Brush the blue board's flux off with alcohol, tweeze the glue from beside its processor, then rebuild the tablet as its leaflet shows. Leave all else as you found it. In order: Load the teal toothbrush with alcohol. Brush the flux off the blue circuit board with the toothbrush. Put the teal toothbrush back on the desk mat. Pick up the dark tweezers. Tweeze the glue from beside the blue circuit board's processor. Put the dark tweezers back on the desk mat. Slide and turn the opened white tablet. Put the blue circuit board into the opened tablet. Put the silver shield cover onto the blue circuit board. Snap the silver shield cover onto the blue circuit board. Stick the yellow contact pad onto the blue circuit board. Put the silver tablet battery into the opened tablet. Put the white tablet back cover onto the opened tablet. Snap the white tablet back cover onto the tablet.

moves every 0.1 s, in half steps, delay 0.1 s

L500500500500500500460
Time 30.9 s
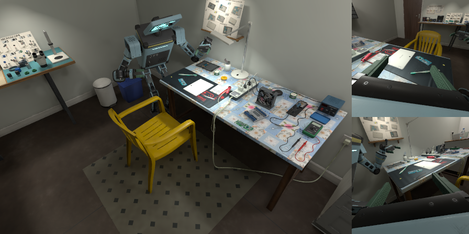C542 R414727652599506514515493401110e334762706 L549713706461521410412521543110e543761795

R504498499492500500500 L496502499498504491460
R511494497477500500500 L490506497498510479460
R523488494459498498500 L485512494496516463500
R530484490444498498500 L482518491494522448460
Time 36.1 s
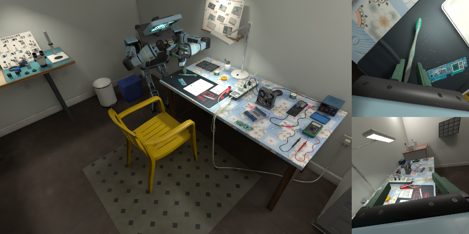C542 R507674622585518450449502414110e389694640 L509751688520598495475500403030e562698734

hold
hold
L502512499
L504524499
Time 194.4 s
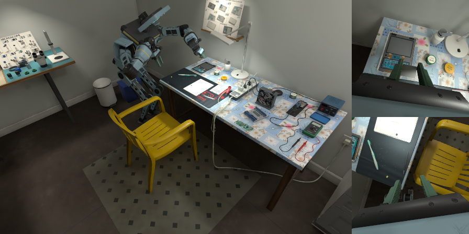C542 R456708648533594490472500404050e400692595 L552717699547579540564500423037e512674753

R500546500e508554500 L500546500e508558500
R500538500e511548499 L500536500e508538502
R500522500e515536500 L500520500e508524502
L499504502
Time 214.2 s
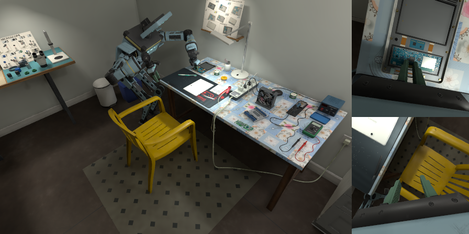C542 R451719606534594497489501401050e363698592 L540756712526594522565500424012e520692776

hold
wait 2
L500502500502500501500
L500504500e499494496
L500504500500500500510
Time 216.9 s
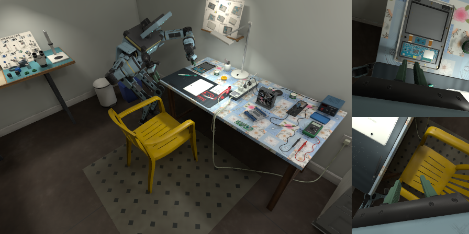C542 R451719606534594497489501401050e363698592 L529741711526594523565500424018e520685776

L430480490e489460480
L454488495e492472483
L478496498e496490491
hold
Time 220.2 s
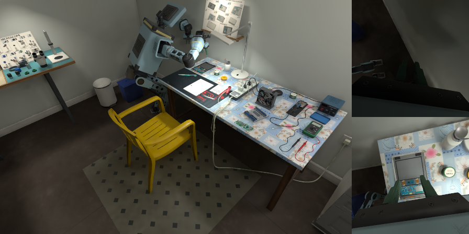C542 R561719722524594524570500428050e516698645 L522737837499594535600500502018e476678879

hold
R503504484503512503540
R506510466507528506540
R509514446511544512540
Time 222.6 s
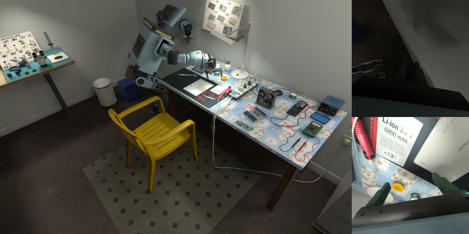C542 R575742639523595522403519518110e484682629 L522737837499594535600501502018e476678879

R514522425514562515500
R514524425513560514500
R512526431513556512500
R508528450508540509500
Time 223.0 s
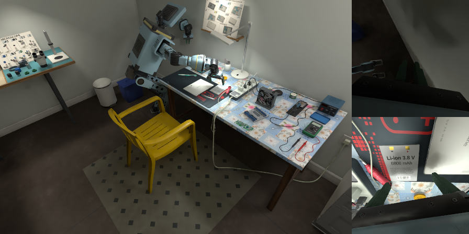C542 R577747622522595522421505561110e490686630 L522737837499594535600500502018e476678879

R506528473503522505500
R503518488501510502500
hold
hold
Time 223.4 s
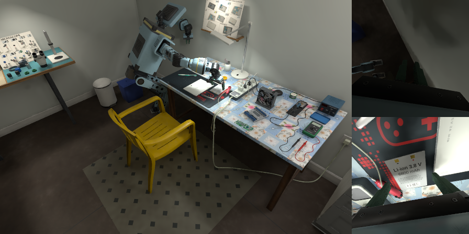C542 R578752617522595522431499573110e494689631 L522737837499594535600501502018e476678879

hold
R501510502498498499500
R501522502
R501528504500496500500
R501524502
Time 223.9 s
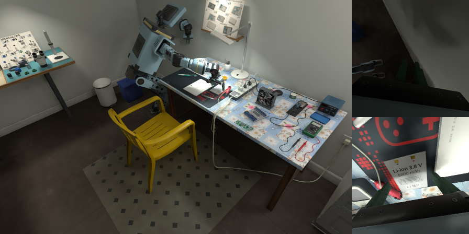C542 R579754617522595521431500572110e494690631 L522737837499594535600501502018e476678879

R501514502
hold
hold
hold
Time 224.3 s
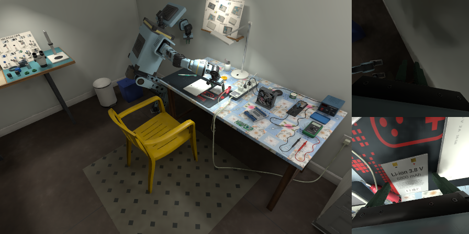C542 R579757618522595522430500571110e495690632 L522737837499594535600501502018e476678879

R500502500
R500506500
R500510500
R500510500
R500510500
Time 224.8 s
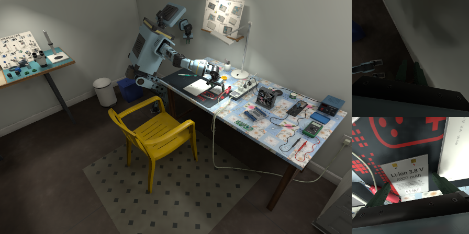C542 R579758618522595522430500571110e495691632 L522737837499594535600501502018e476678879

R500510500
R500500500
hold
hold
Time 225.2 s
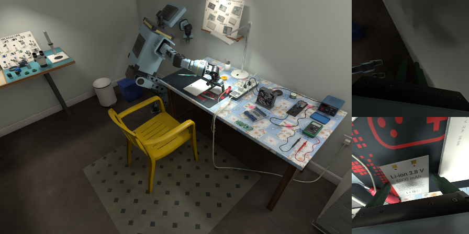C542 R579759618522595522430500571110e495691632 L522737837499594535600500502018e476678879

hold
hold
hold
R501500498500500500460
R499500498500500500460
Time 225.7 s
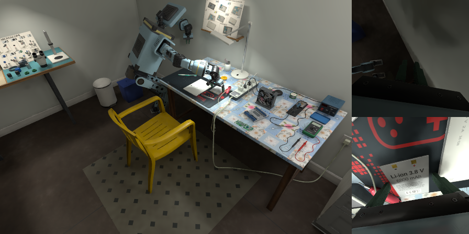C542 R579759618522595522430500571110e495691632 L522737837499594535600501502018e476678879

R500500500500500500460
R500500500500502500490
R500500500500500500490
R500500500500500500490
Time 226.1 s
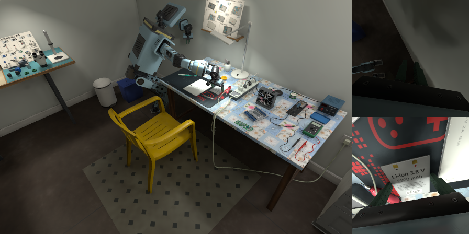C542 R579759617522595521430500571099e495691632 L522737837499594535600501502018e476678879

hold
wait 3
R498482501
R493462508500504500500
R475450528499512502500
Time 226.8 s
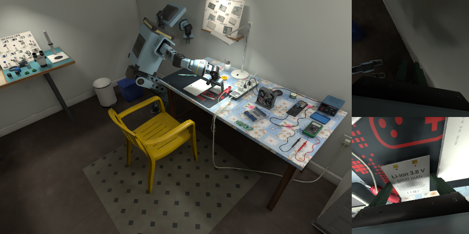C542 R578757618522595521430500572099e495690632 L522737837499594535600501502018e476678879

R454448551499522504500
R436464569498530506500
R428486581500534506500
R427496591500538506500
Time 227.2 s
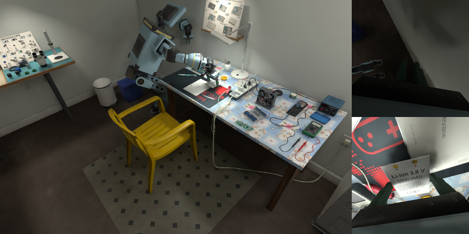C542 R568748629523596515445500583099e482678629 L522736837499594535600501502018e476678879

R431492601500542506500
R443480610501546504500e469446514
R456472616501546504500e487456515
R470464616499546504500e510466515
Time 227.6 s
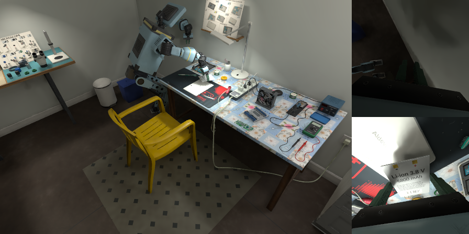C542 R555745651523597507474499597099e472664631 L522737837499594535600501502018e476678879

R483460616499544502500
R493458608500542500500
R500462598500538500500e555520504
R506466587498532499500e569546499
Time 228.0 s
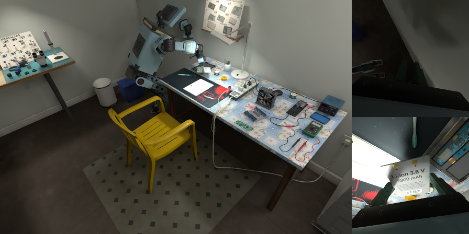C542 R552737673523597499503501600099e477659634 L522737837499594535600501502018e476678879

R508478567500524500500
R507488548500518500500
R505492539501514498500
R506494537501514498500
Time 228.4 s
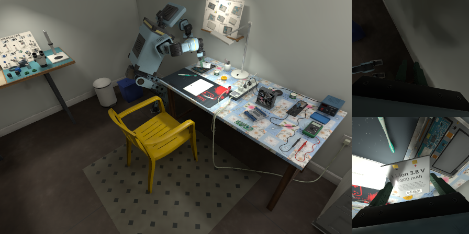C542 R553732689522597493524502597099e490668634 L522737837499594535600501502018e476678879

R506494537500514500500e547534512
R504494535500514500500e539506518
R507496540499516498500e535454535
R511502555499522498500e545414561
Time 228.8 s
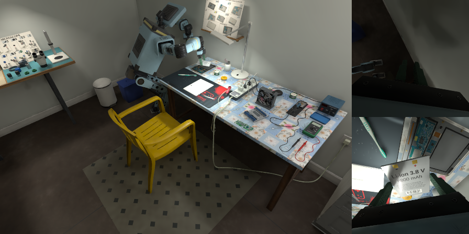C542 R554731696521597491533502594099e499673637 L522737837499594535600501502018e476678879

R513512568501526498500
R518518574501528498500
R526536581499534496500
R532556589500538494500
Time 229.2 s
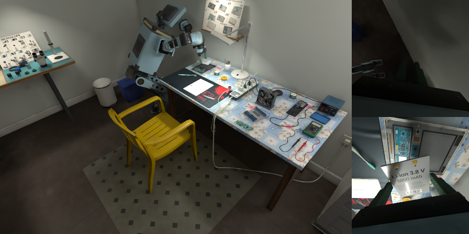C542 R558734711520597484554503584099e511655653 L522736837499594535600501502018e476678879

R532566589500536494500e585508615
R531566578500532494500e579546588
R523556550499524496500e556556550
R512540524501512496500e532548520
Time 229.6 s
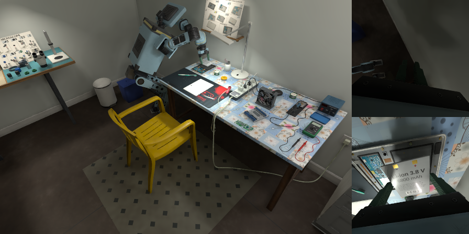C542 R564748729519595477574502568099e529655678 L522737838499594535600501502018e476678879

R506520508e513526504
Re504508501
R500500500
hold
hold
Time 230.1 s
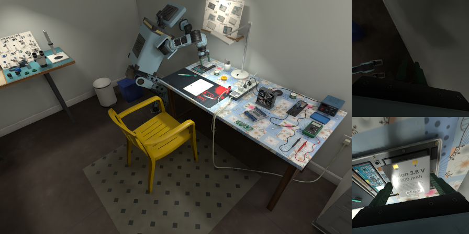C542 R565752731520595477576500565099e534662680 L522736837499594535600500502018e476678879

R502506499500502500500e504510501
R502514499e507522496
R502518499e508526494
R503518497e506518495
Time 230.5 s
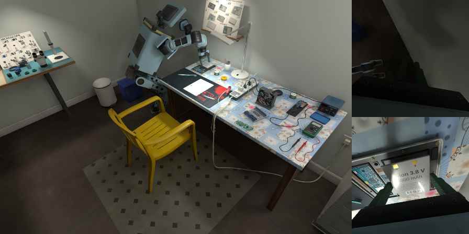C542 R566754731519595477576500565099e534664680 L522737837499594535600501502018e476678879

R502510499e504514499
Re502506501
R500500500
hold
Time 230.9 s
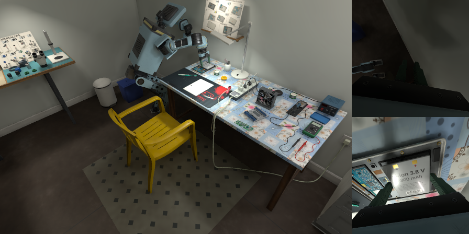C542 R566756730519595477576500565099e535667679 L522737837499594535600501502018e476678879

hold
R498504499
R498508501
R499510502
R500508500
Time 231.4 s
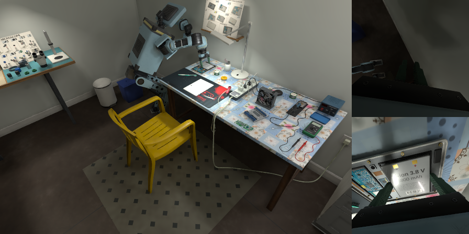C542 R566757731519595477576500565099e535667679 L522737837499594535600501502018e476678879

R500500500
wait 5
R500500500501500498510
R501500498501500498506
hold
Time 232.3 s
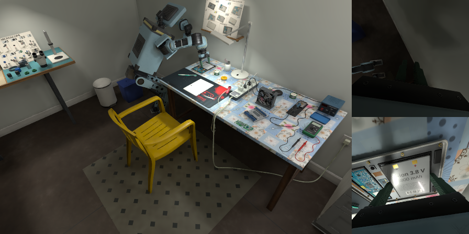C542 R566757731520595477576500565103e536667680 L522737837499594535600501502018e476678879

hold
R500500500
R500494500
R500486500
R500476500
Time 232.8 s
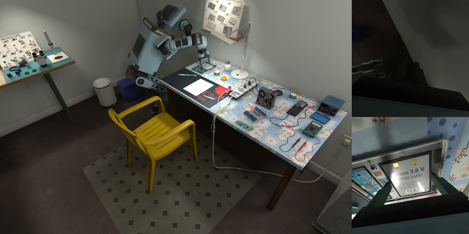C542 R566757730520595477576500564105e535667679 L522737837499594535600501502018e476678879

R500468500
R500474500
hold
hold
